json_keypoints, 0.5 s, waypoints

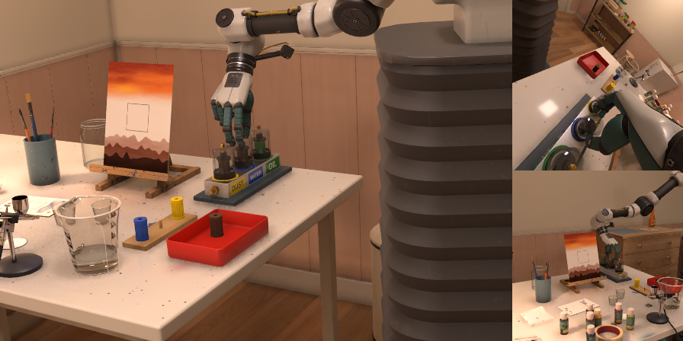R 424 -457 843, 0 0 -100, 25 97 0, 43, tips 15 17 125, 25 76 126, 6 75 126, -10 43 56, -22 42 51. Base. Camera 205 1306 1338, 10 -95 -31, -99 -9 -6
{"arm": {"points": [423.6, -457.2, 962.7, 415.9, -487.7, 842.7, 431.8, -426.6, 842.7], "thumb": [15.4, 17.4, 124.5], "index": [24.5, 75.9, 125.7], "middle": [5.8, 75.1, 125.7], "ring": [-9.8, 43.1, 55.6], "little": [-21.8, 42.2, 50.6]}, "base": [0.0, 0.0, 0.000]}

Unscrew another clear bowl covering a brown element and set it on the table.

{"arm": {"points": [422.7, -457.2, 962.1, 393.1, -475.9, 842.3, 451.7, -439.3, 842.0], "thumb": [16.4, 15.1, 124.4], "index": [24.5, 78.9, 125.6], "middle": [5.8, 77.7, 125.5], "ring": [-9.8, 42.0, 57.2], "little": [-21.8, 41.2, 51.6]}}
